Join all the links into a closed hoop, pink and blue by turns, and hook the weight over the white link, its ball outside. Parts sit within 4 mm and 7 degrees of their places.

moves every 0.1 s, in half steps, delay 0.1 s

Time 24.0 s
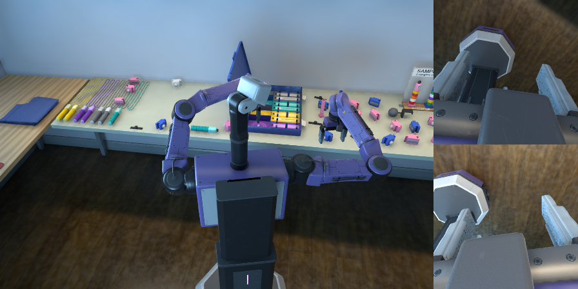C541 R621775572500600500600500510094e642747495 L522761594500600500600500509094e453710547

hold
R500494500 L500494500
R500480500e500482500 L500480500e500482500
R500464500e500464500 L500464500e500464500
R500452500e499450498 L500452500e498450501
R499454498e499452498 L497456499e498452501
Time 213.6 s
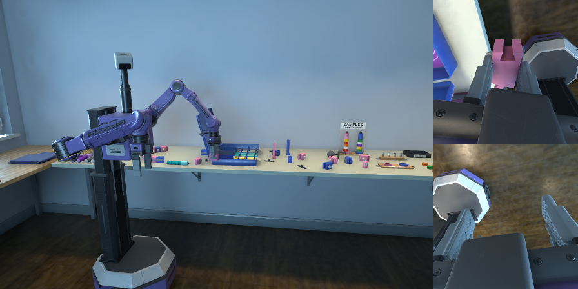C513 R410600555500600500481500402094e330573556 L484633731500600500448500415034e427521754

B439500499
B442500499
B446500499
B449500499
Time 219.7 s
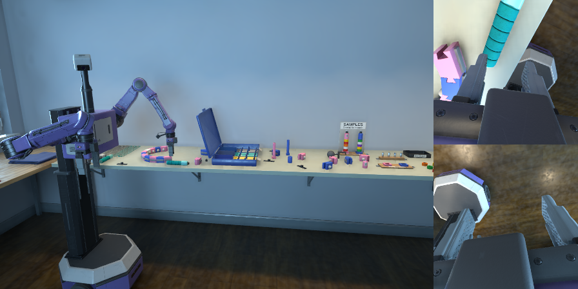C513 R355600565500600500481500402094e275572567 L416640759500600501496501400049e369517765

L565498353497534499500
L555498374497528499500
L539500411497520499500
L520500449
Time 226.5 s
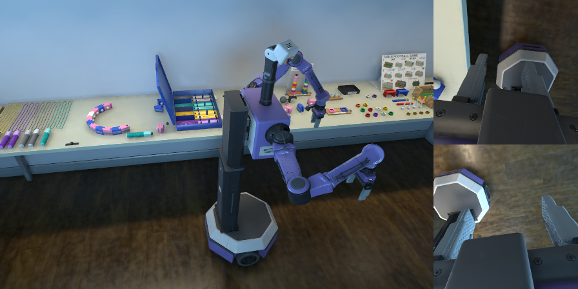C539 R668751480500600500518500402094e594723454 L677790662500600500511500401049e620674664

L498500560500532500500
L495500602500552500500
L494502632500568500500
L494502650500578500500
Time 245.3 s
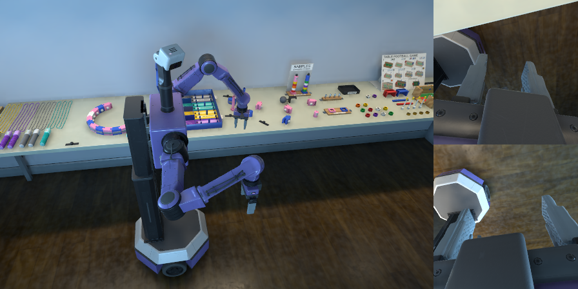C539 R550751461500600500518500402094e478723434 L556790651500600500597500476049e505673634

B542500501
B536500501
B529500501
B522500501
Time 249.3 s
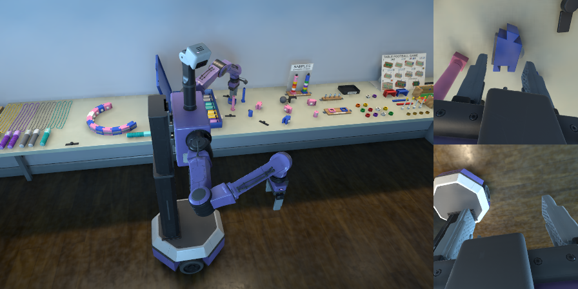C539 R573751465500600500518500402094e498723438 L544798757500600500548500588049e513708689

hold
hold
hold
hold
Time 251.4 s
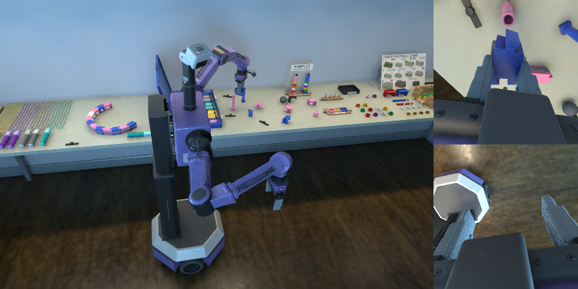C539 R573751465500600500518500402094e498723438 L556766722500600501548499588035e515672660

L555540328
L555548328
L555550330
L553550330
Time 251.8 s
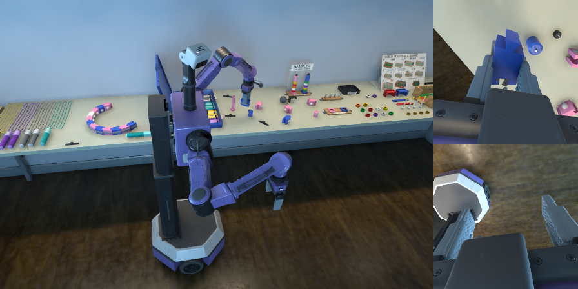C539 R573751465500600500518500402094e498723438 L565773694500600500548500588035e519669644

L553548330
L553548332
L548544347e514514432
L540538369e509510458
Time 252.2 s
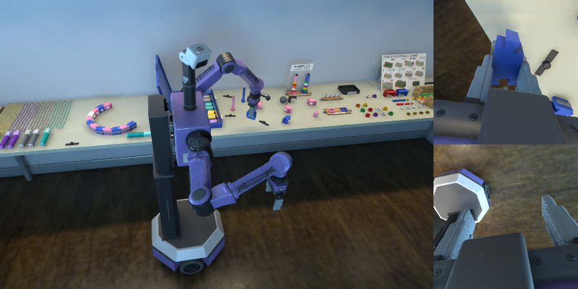C539 R573751465500600500518500402094e498723438 L574781667500600501548500588035e523671629

L529526407e503504482
L516514447
hold
hold
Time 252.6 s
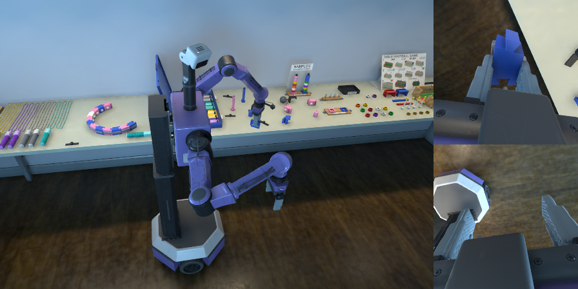C539 R573751465500600500518500402094e498723438 L578784655500600500548500588035e524672627

hold
hold
B498500500
B493500500
B486500500
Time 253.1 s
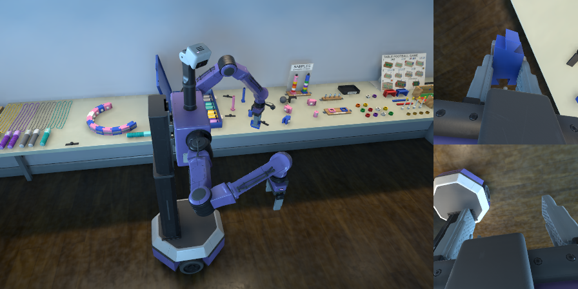C539 R572751465500600500518500402094e497723437 L578784655500600500548500588035e522672627

B478500499
L496496500 B470500499
B463500498
B457500498
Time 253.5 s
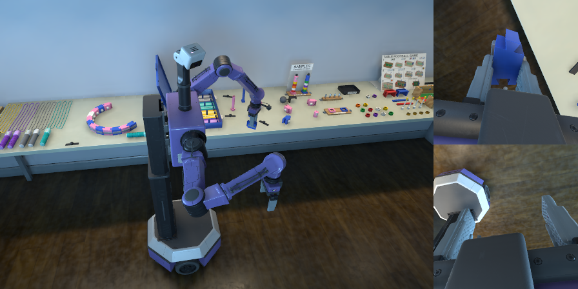C539 R562751463500600500518500402094e485723435 L568784653500600500548500587035e511672624

B451500498
B445500498
B440500498
B435500497
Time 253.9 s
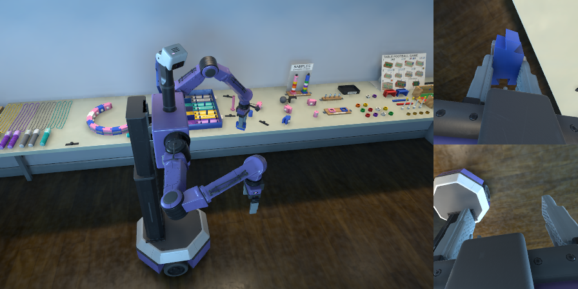C539 R541751459500600500517500402094e462723431 L547784649500600500549500587035e489672620

B432500497
B429500497
B428500497
B426500497
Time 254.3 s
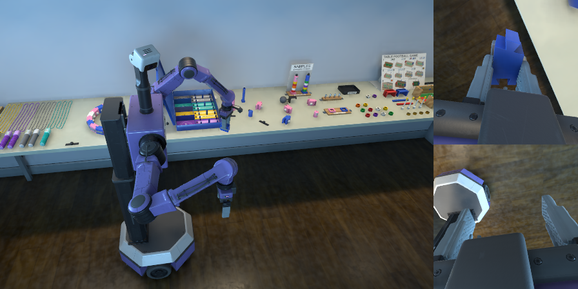C539 R511751453500600500517500401094e432723426 L519784643500600500550500587035e460672615

B426500497
B426500498
B428500497
B430500497
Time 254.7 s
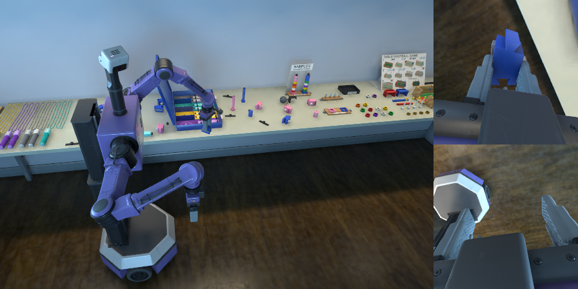C539 R479751447500600500516500401094e400723420 L489784637500600500550500587035e430672609

B433500497
B437500498
B441500498
B446500498
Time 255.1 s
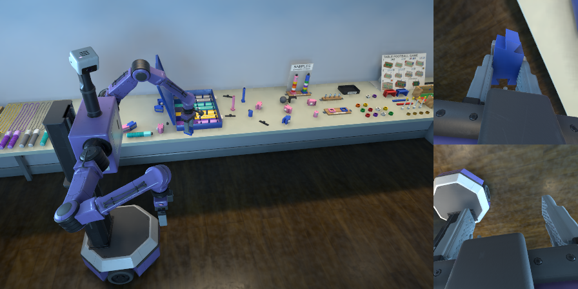C539 R451751442500600500515500401094e373723416 L462784632500600500551500586035e404672604

B452500498
B458500498
B465500499
B472500499
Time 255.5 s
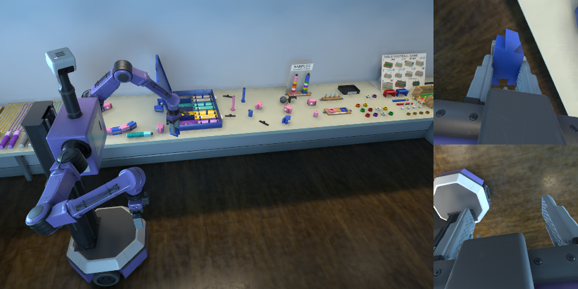C539 R431751438500600500515500401094e354723413 L443784628500600500551500586035e386672601

B480500499
B487500500
hold
hold
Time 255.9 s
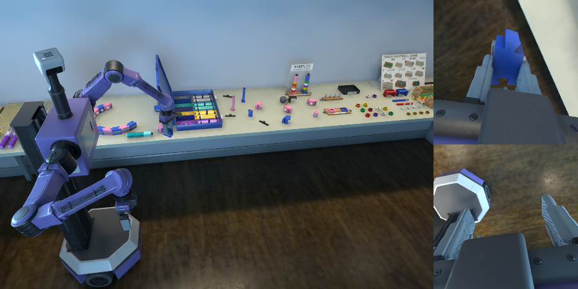C539 R423751437500600500515500401094e348723412 L435784627500600500551500586035e380672600

hold
hold
hold
hold
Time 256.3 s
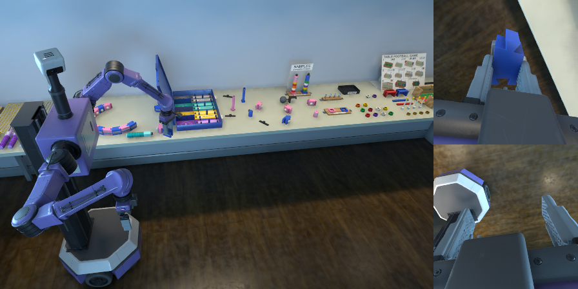C539 R424751437500600500515500401094e348723412 L436784627500600500551500586035e380672600

L500500510500522500500
L495500518500546500500
L457500525500572500500
L411498529500584500500
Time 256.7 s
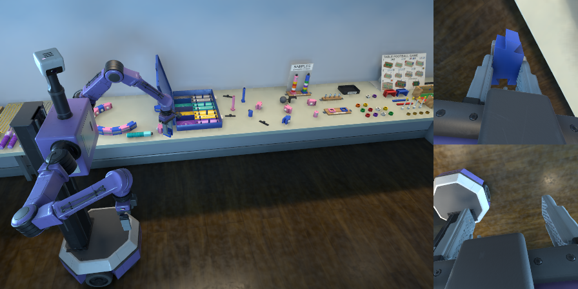C539 R424751437500600500515500401094e348723412 L435784629500600500563500577035e379671604

L371498544500574500500
L354496560500556500500
L354498584500532502500
R500500500 L365500604500516502500
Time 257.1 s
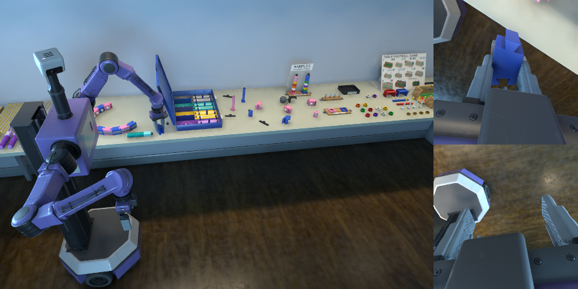C539 R423751437500600500515500401094e348723412 L415784637501600500588499547035e368662613

L386502625
L408502637
L438500632
L463500613
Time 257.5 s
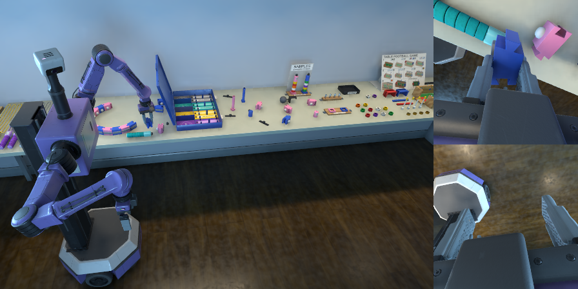C539 R423751437500600500515500401094e348723412 L397784656500600499591500542035e360660627

L482500577
R502500500
hold
R500500500
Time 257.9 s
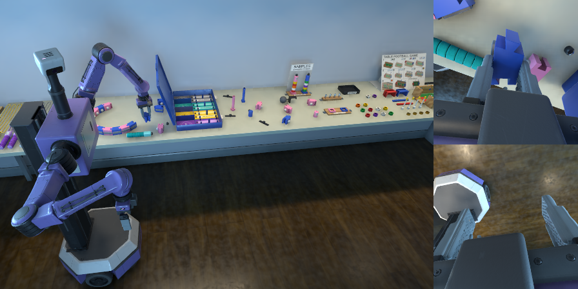C539 R424751437500600500515500401094e348723412 L394784668500600500590500543035e359662632

hold
hold
hold
hold
L502498500
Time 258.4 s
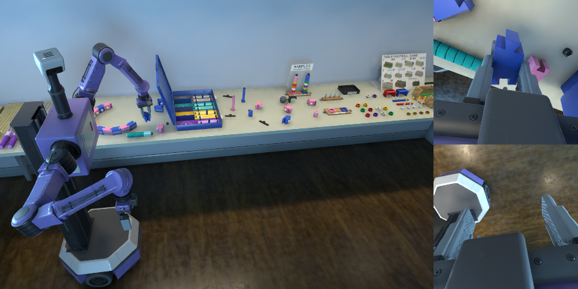C539 R424751437500600500515500401094e348723412 L394784668500600500590500543035e359662632

hold
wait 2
B499500500
B490500501
B476500504
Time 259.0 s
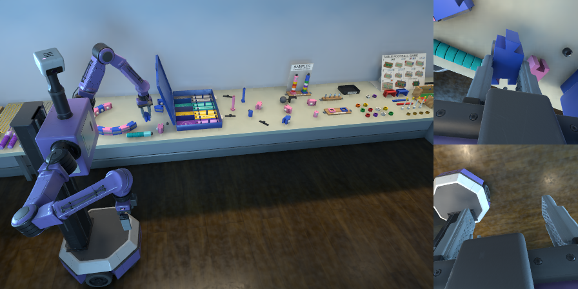C539 R423751437500600500515500401094e347723412 L393784668499600500590501543035e358662631

B465500506
B464500507
B473500505
hold
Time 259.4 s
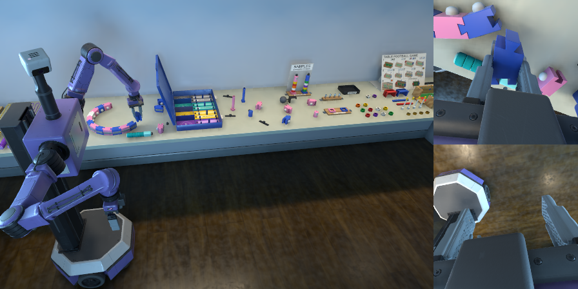C539 R409750436501600500517500401094e336723410 L376783667501600500589499545035e343662630

hold
hold
hold
hold
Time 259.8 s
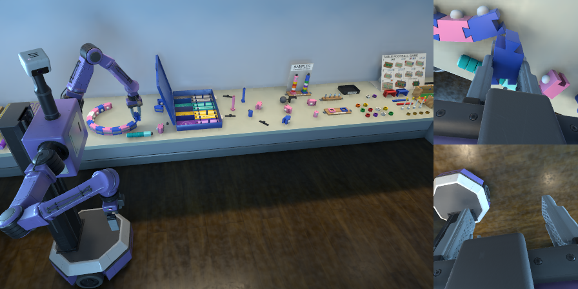C539 R412752437500600500517500401094e336723410 L378784667499600500589501545035e343662630

hold
hold
hold
hold
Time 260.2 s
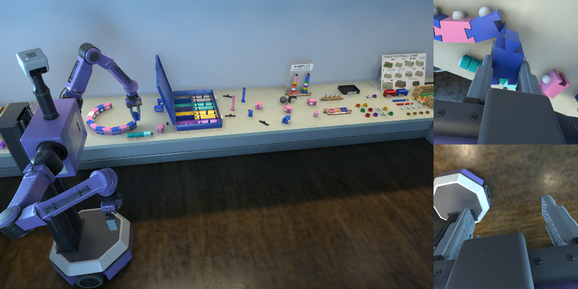C539 R411751437500600500517500401094e336723410 L377784667500600500589500545035e343662630

hold
hold
hold
hold
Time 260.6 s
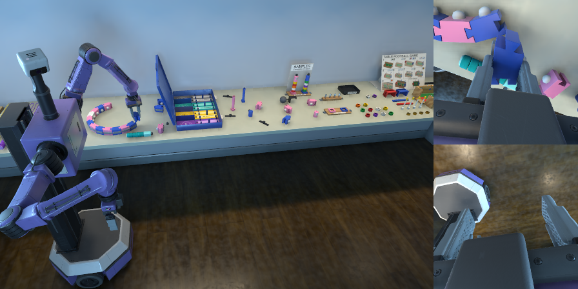C539 R411751437500600500517500401094e336723410 L377784667500600500589500545035e343662630

L479500525500518500500
L453500551500540500500
L425500588500564500500
L403500611500582500500
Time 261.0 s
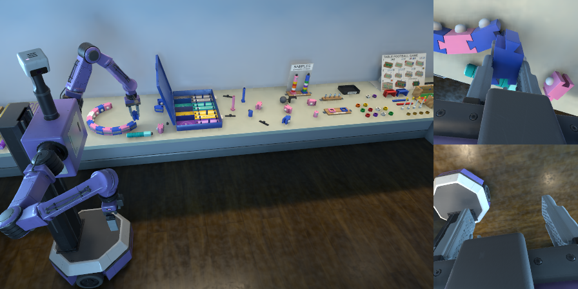C539 R411751436500600500517500401094e336723410 L371783674500600500596500528035e338662636

L390502625500594502500e424516574
L384502631500600502500e438522564
L382500631502602502500e454526553
L382498633502602502500e459532551
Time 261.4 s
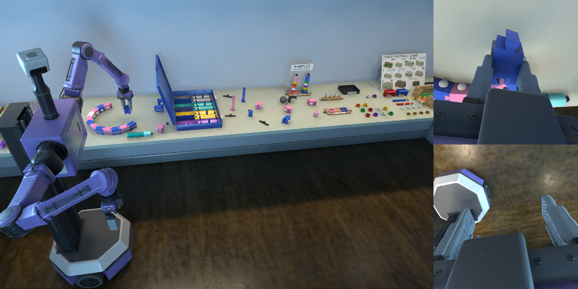C539 R411751437500600500517500401094e336723410 L353784695500600499597500474035e326665648

L382498633502602502500e464536553
L382500635500602502500e468544555
L382500633500602500500e472550557
L386500629502598500500e478558555
